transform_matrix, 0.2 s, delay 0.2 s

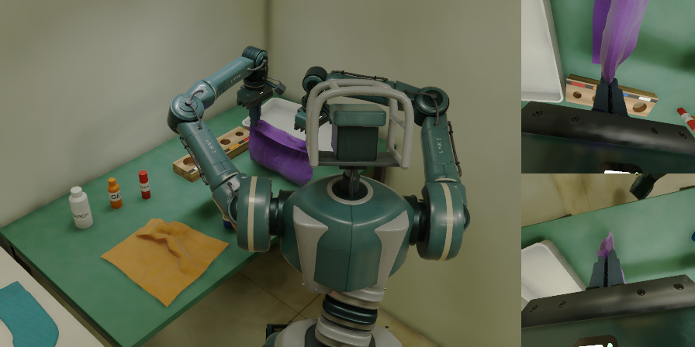R 392 80 170, 0 0 -100, -80 60 1, 2. L 519 252 170, 0 0 -100, -80 60 0, 3. Base. Camera -979 115 1073, 80 7 -59, 8 -100 -1
right matrix: -0.597 -0.803 -0.004 0.392 -0.803 0.597 0.004 0.080 -0.001 0.006 -1.000 0.170; gripper: 0.002
left matrix: -0.598 -0.802 0.001 0.519 -0.802 0.598 0.004 0.252 -0.004 0.001 -1.000 0.170; gripper: 0.003
base: 0.000 0.000 0.000

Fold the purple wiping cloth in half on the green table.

right matrix: -0.597 -0.802 -0.002 0.453 -0.802 0.597 0.002 0.036 -0.001 0.002 -1.000 0.214; gripper: 0.004
left matrix: -0.598 -0.802 0.006 0.580 -0.802 0.598 0.005 0.207 -0.007 -0.002 -1.000 0.214
